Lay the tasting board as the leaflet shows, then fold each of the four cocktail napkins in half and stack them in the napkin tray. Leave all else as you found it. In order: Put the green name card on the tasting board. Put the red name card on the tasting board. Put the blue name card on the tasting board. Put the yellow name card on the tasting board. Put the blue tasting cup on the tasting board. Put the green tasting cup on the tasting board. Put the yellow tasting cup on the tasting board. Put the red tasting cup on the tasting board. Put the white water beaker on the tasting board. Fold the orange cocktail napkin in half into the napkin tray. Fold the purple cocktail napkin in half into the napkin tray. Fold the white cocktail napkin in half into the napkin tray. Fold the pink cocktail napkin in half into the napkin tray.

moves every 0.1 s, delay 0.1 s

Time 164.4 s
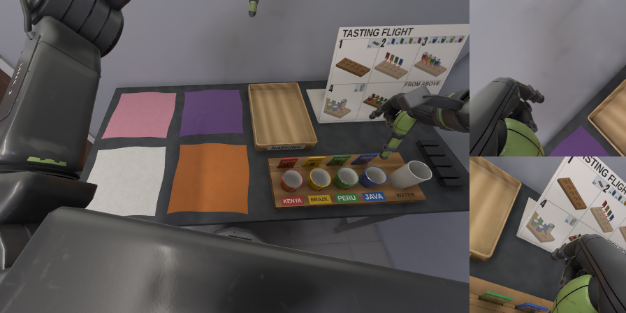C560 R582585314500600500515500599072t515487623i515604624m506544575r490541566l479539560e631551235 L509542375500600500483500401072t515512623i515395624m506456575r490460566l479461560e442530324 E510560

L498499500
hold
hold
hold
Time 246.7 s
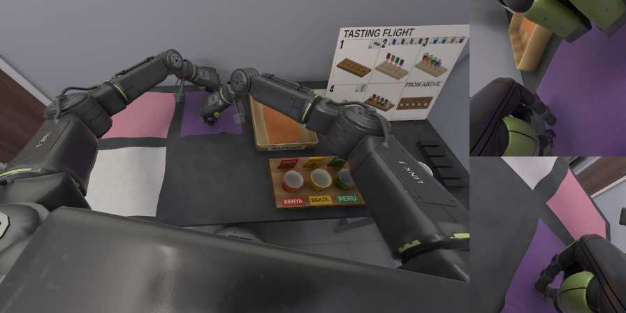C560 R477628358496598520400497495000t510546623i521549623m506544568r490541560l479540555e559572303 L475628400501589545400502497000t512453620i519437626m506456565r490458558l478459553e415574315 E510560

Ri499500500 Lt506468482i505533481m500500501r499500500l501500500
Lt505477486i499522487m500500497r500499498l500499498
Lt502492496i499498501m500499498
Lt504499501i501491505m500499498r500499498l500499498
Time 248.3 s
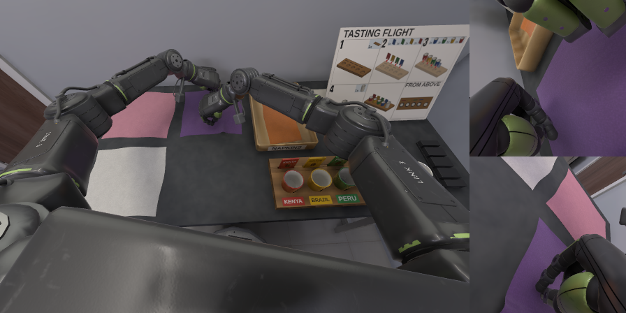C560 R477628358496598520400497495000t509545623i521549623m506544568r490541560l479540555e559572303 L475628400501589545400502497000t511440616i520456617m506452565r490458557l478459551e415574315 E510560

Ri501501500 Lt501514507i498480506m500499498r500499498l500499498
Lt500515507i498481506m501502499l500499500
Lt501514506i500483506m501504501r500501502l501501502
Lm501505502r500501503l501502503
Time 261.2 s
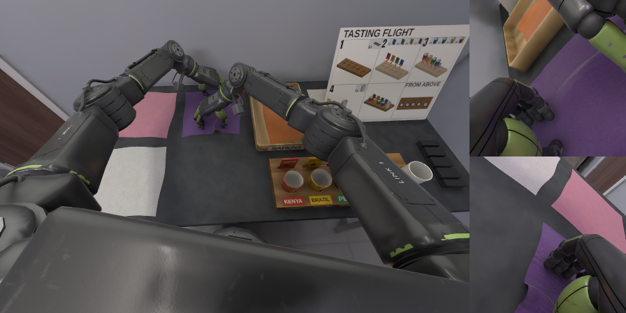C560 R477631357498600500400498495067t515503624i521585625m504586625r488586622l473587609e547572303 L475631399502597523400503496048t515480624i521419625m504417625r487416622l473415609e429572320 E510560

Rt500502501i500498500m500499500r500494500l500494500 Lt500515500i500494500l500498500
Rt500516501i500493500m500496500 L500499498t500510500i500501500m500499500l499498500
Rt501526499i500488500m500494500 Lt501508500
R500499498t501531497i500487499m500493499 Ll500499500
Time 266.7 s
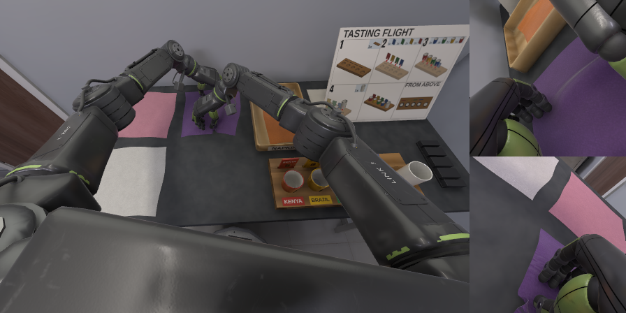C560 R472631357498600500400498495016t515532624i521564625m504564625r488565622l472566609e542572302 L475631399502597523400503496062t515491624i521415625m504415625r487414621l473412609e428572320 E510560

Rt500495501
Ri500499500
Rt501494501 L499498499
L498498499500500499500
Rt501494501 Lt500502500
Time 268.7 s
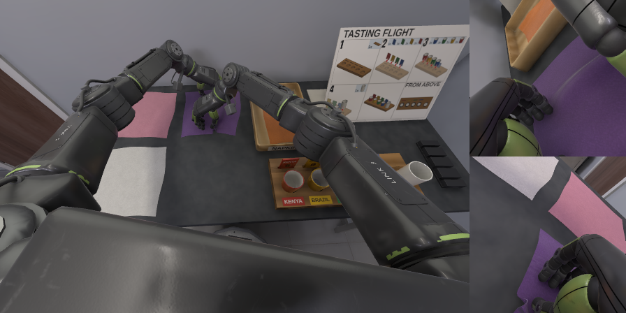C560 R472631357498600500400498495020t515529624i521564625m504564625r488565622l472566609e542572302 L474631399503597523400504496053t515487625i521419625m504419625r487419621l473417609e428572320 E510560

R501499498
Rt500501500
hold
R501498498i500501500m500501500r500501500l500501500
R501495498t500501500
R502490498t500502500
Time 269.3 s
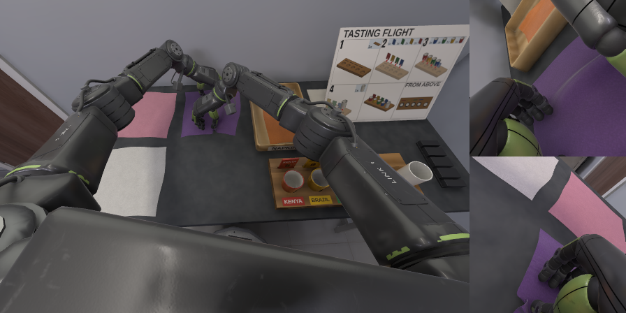C560 R472631357498600500400498495022t515527625i521564625m504564625r488565622l472567609e542571302 L474631399503597523400504496053t515487625i521419625m504419625r487419621l473417609e428572320 E510560

R503486498
R505485498t500502499r500495500l500495500
R508487499t500510497i499496499m500497499r500496500l500496500
R512491499t500502500i500499500m500499500r500498500l500499500e510494503
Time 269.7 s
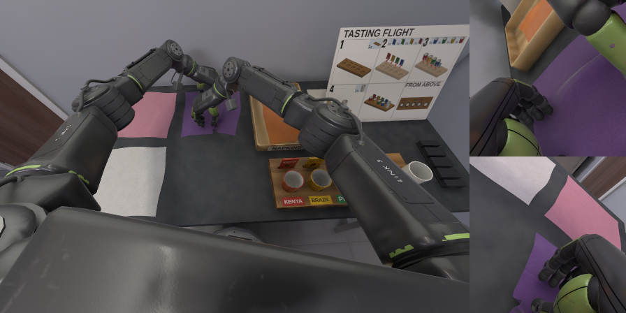C560 R473626357498600500400498495020t515529624i521564625m504565625r487563622l472564609e546570303 L474631399503597523400504496053t515487625i521419625m504419625r487419621l473417609e428572320 E510560

R515495500t501511497i500495498m500497499e511493503
R517498500t502519493i500490497m500495498e511496502
R518499500t500498500i500501500m500501500
R518499500t500501500i500499500m500499500
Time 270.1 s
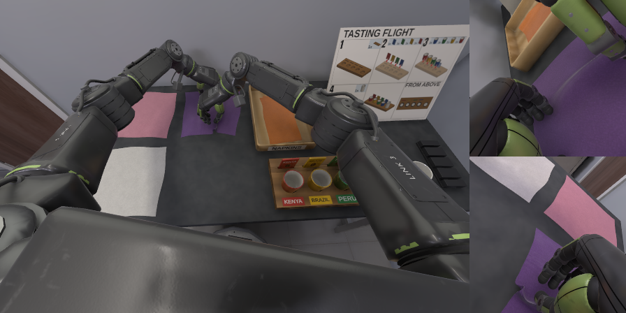C560 R480624357498600500400498495000t516545620i521557623m504560624r487562622l472565609e553568304 L474631399503597523400504496053t515487625i521419625m504419625r487419621l473417609e428572320 E510560

R517499500t499487504i500505502m500502501
R516500500m500500501
R513504500m500501501
R509507499
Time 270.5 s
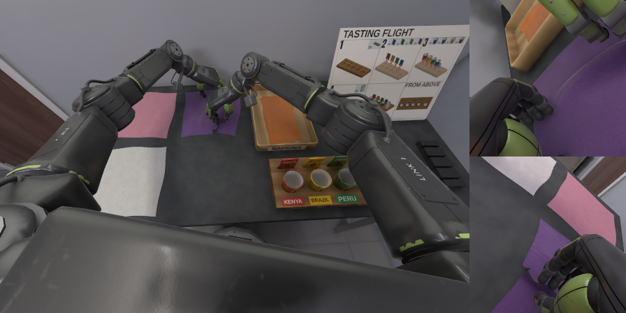C560 R487625358498600500400498496014t515533624i521562625m504562625r487562622l472565609e558569303 L474631399503597523400504496053t515487625i521419625m504419625r487419621l473417609e428572320 E510560

R506509498
R503510498
R502508499
R501505499
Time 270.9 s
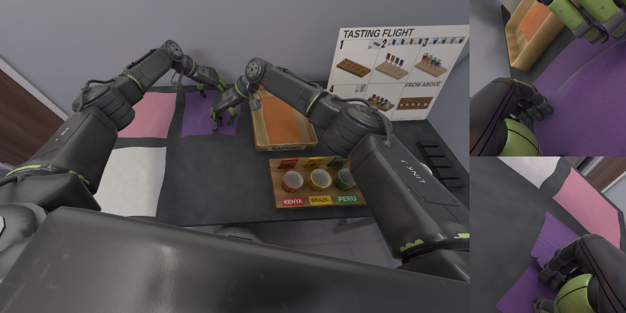C560 R488630358498600500400498495016t515532624i521562625m504562625r487562622l472565609e558571303 L474631399503597523400504496053t515487625i521419625m504419625r487419621l473417609e428572320 E510560

hold
hold
hold
R503499498
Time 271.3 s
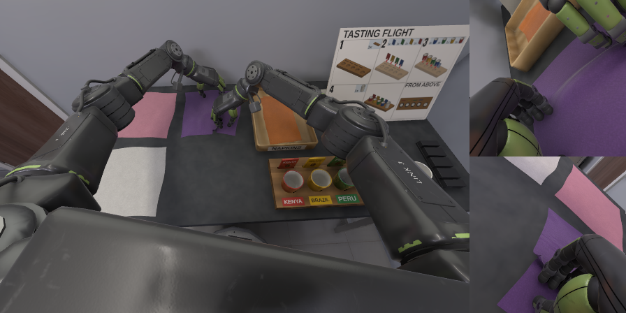C560 R488631358498600500400498495016t515532624i521562625m504562625r487562622l472565609e557572303 L474631399503597523400504496053t515487625i521419625m504419625r487419621l473417609e428572320 E510560

R505500498
hold
R502499499
hold
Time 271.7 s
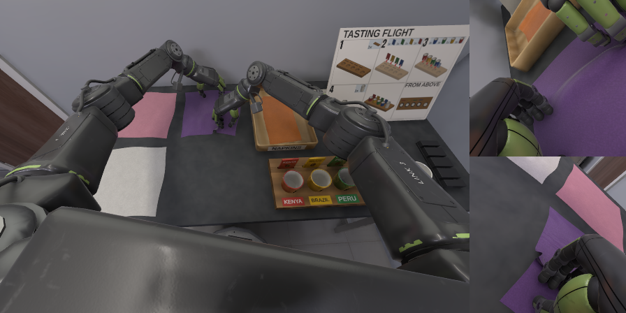C560 R489631358498600500400498495016t515532624i521562625m504562625r487562622l472565609e558572302 L474631399503597523400504496053t515487625i521419625m504419625r487419621l473417609e428572320 E510560

hold
hold
R503499498
R504499498
R504499499
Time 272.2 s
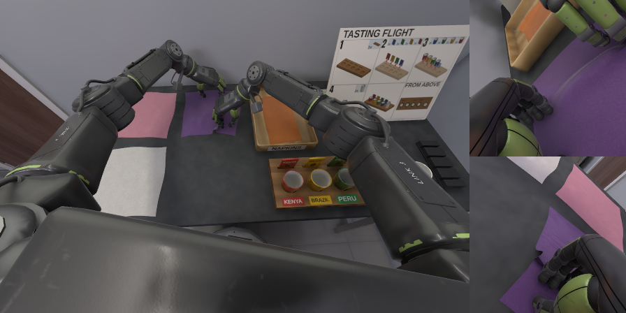C560 R490631358498600500400498495016t515532624i521562625m504562625r487562622l472565609e559572302 L474631399503597523400504496053t515487625i521419625m504419625r487419621l473417609e428572320 E510560

hold
hold
hold
R502499498
R504499498
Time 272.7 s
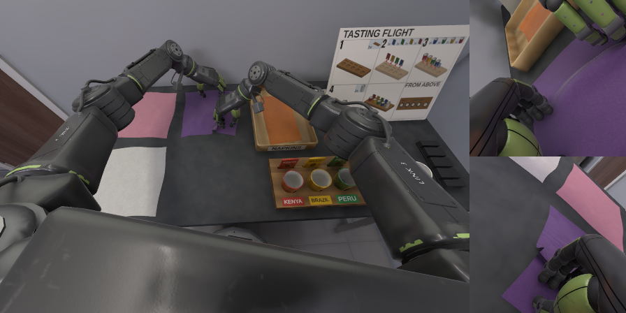C560 R491631358498600500400498495016t515532624i521562625m504562625r487562622l472565609e559572302 L474631399503597523400504496053t515487625i521419625m504419625r487419621l473417609e428572320 E510560

hold
hold
hold
R503499498
R505500499
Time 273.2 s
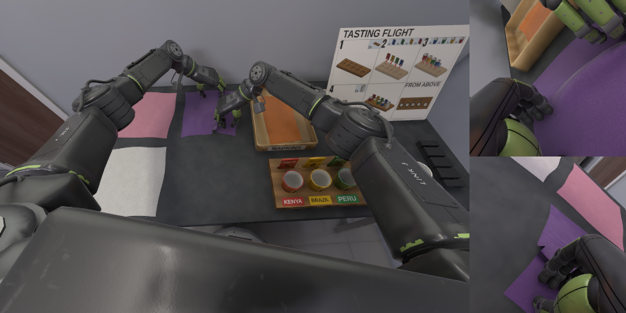C560 R491631358498600500400498495016t515532624i521562625m504562625r487562622l472565609e560572302 L474631399503597523400504496053t515487625i521419625m504419625r487419621l473417609e428572320 E510560

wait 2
Rt499498501
hold
R502499498
R503500498t499497501
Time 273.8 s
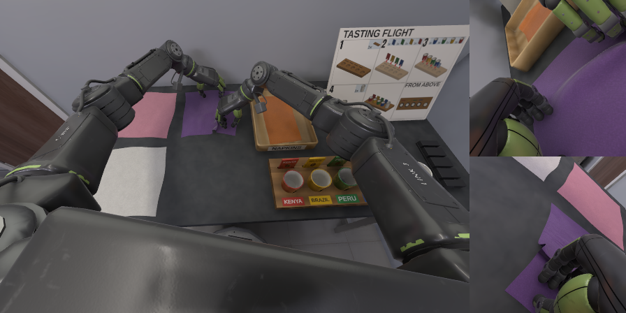C560 R492631359498600500400498495014t516533624i521562625m504562625r487562622l472565609e561572302 L474631399503597523400504496053t515487625i521419625m504419625r487419621l473417609e428572320 E510560

R505500499t499497501
hold
Rt499495501
hold
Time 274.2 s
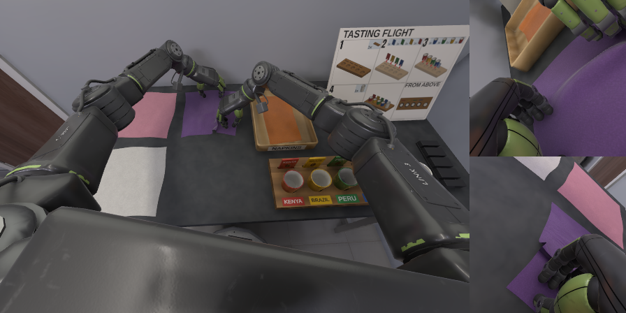C560 R493631359498600500400498496014t515533624i521562625m504562625r487562622l472565609e561573302 L474631399503597523400504496053t515487625i521419625m504419625r487419621l473417609e428572320 E510560

Rt499494501
R502500498
R503500498t499494501
R505501498
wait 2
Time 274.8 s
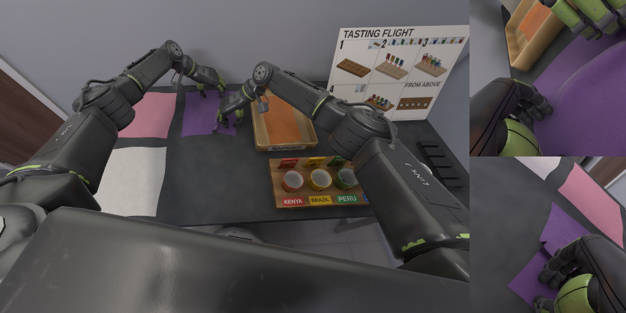C560 R494631359498600500400498496014t515533624i521562625m504562625r487562622l472565609e562573302 L474631399503597523400504496053t515487625i521419625m504419625r487419621l473417609e428572320 E510560

Rt500494502
Rt500493502
hold
R504501499
R506502499
Rt500492501
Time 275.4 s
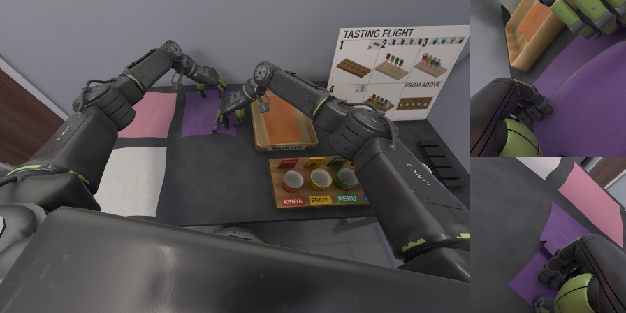C560 R495631359498600500400498495014t515533624i521562625m504562625r487562622l472565609e563573302 L474631399503597523400504496053t515487625i521419625m504419625r487419621l473417609e428572320 E510560

R504502498
Rt500491501
hold
hold
R505502498
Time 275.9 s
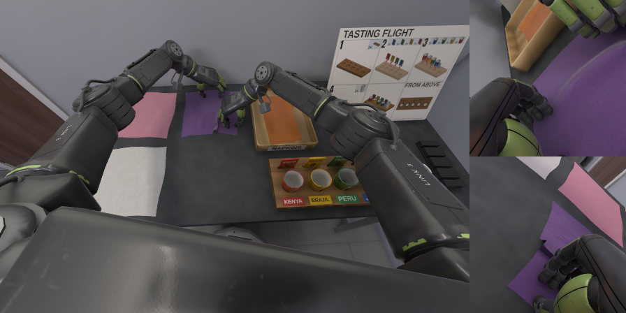C560 R495631359498600500400498495015t515532624i521562625m504562625r487562622l472565609e563573302 L474631399503597523400504496053t515487625i521419625m504419625r487419621l473417609e428572320 E510560

R506502498t500492502
Rt500491502
R504502499
hold
hold
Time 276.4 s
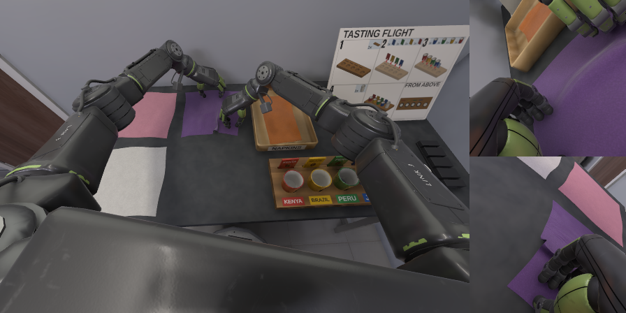C560 R496631359498600500400498495015t515532624i521562625m504562625r487562622l472565609e563573302 L474631399503597523400504496053t515487625i521419625m504419625r487419621l473417609e428572320 E510560

R501501498500500493500
R500499498501500487500
R500499498501500491500
Rt500504499
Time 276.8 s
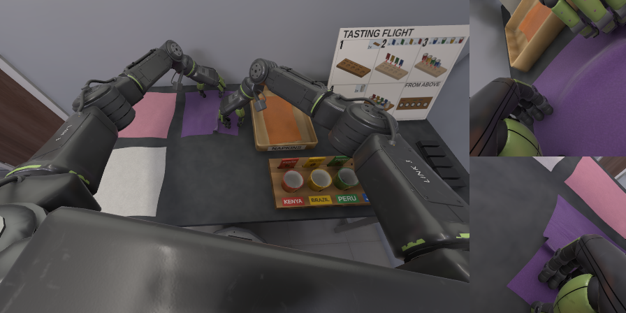C560 R496631359509600501401509496024t515524626i521563625m504562625r487562622l472565609e560570303 L474631399503597523400504496053t515487625i521419625m504419625r487419621l473417609e428572320 E510560

Rt500507499i500499500
Rt500507499
hold
R503500499
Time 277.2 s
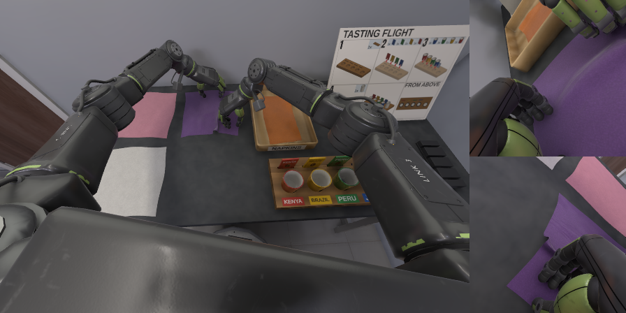C560 R496631359510600501401510496017t515531625i521563625m504562625r487562622l472565609e560570303 L474631399503597523400504496053t515487625i521419625m504419625r487419621l473417609e428572320 E510560

R504500499i500498500
R504500498
hold
hold
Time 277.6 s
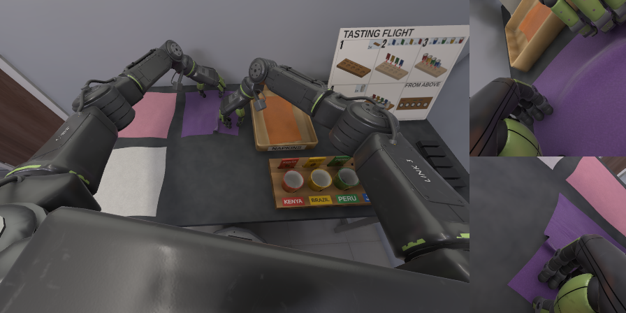C560 R497631359510600501401510496017t515531625i521563626m504562625r487562622l472565609e561570303 L474631399503597523400504496053t515487625i521419625m504419625r487419621l473417609e428572320 E510560

R504501499i500497499
R505501499e499497501
R505501498500500499500
R503500498
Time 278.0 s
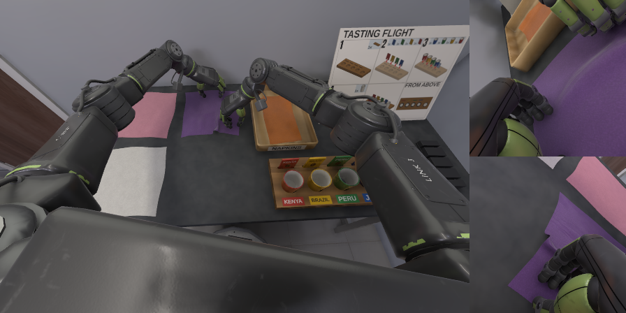C560 R498631359510600501401510496016t515531625i521562625m504562625r487562622l472565609e562569303 L474631399503597523400504496053t515487625i521419625m504419625r487419621l473417609e428572320 E510560

R502500499
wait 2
R503500499
R505500499
hold
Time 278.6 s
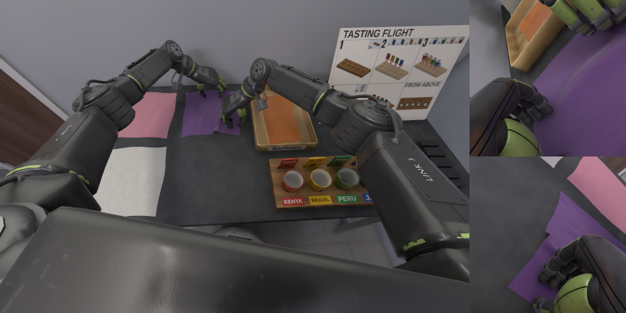C560 R498631359510599501401510495016t515531625i521562625m504562625r487562622l472565609e562569303 L474631399503597523400504496053t515487625i521419625m504419625r487419621l473417609e428572320 E510560

hold
hold
R503500498
R504500498
R504500499
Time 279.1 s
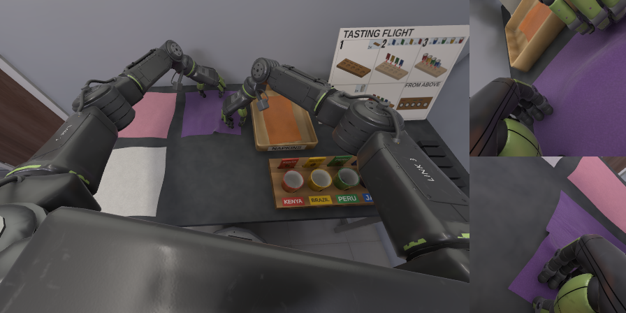C560 R499631359510599501401510496016t515531625i521562625m504562625r487562622l472565609e563569303 L474631399503597523400504496053t515487625i521419625m504419625r487419621l473417609e428572320 E510560

hold
hold
hold
hold
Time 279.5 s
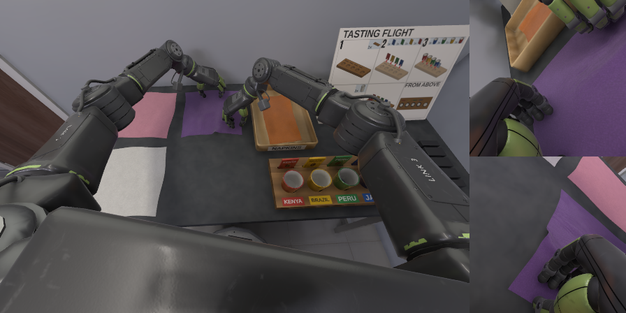C560 R499631359510599501401510495016t515531625i521562625m504562625r487562622l472565609e563569303 L474631399503597523400504496053t515487625i521419625m504419625r487419621l473417609e428572320 E510560

R503500498i499499500
R505500498
hold
hold
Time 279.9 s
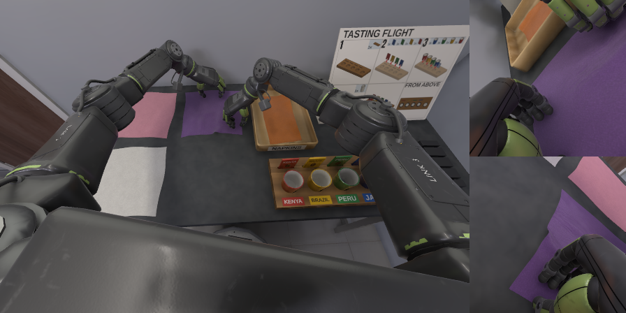C560 R500631359510599501401510495017t515531625i520563626m504562625r487562622l472565609e564569303 L474631399503597523400504496053t515487625i521419625m504419625r487419621l473417609e428572320 E510560

hold
R503501499
R505501499i501497499
hold
hold
